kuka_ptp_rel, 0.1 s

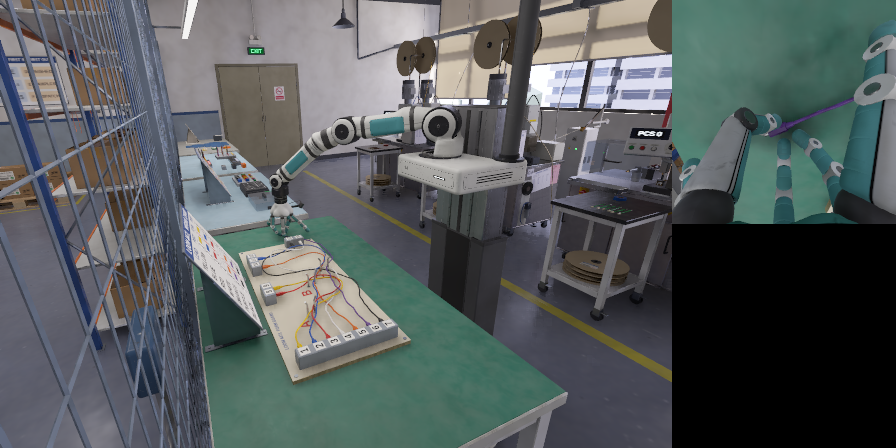R joints 49 88 41 0 50 -89, 515 -533 825, 1 -2 -100, 77 64 0, 21, tips 0 -19 146, 113 -37 129, 11 15 147, -11 15 146, -113 -37 129. Torso joints 856. Base. Camera 883 987 1443, -36 -86 -36, -92 40 -4

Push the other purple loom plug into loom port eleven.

PTP_REL {A1 0.07, A2 0.81, A3 -1.11, A4 0.23, A5 0.45, A6 -0.42}
GRIP(21.2)
